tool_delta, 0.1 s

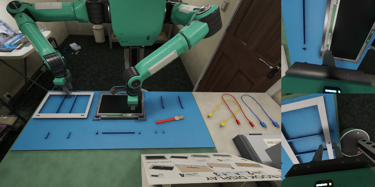R -423 578 560, 0 100 1, -3 -1 100, 36. L -16 552 418, 1 100 0, -3 1 100, 0. Base. Camera 640, 3 72 69, 100 -5 0

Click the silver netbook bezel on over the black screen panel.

R500501504 L500500500 B500500500
